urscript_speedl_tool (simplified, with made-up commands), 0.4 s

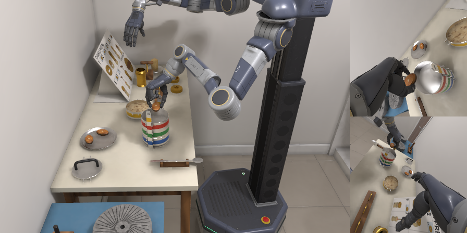R -184 561 1507, 0 100 -1, -28 0 -96, 96, tips 13 -27 114, 21 121 114, 4 122 116, -13 122 113, -28 116 93. L -83 687 1109, -1 96 -26, 100 1 1, 17, tips 15 -25 124, 15 -69 125, 6 -45 64, -10 -42 58, -21 -41 52. Base. Camera 883, 0 56 83, 100 1 0

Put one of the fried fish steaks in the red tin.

right: speedl(in_tool([0.000, 0.000, 0.000, 0.00, 0.00, 0.00]), a=5)
right: rq_move(0)
right: set_thumb([0.000, 0.000, 0.000])
right: set_index([0.000, 0.000, 0.000])
right: set_middle([0.000, 0.000, 0.000])
right: set_ring([0.000, 0.000, 0.000])
right: set_little([0.000, 0.000, 0.000])
left: speedl(in_tool([0.031, 0.006, 0.112, 0.00, 0.00, 0.00]), a=5)
left: rq_move(250)
left: set_thumb([0.000, 0.000, 0.000])
left: set_index([0.000, 0.000, 0.000])
left: set_middle([0.000, 0.000, 0.000])
left: set_ring([0.000, 0.000, 0.000])
left: set_little([0.000, 0.000, 0.000])
set_base([0.000, 0.000, 0.000])
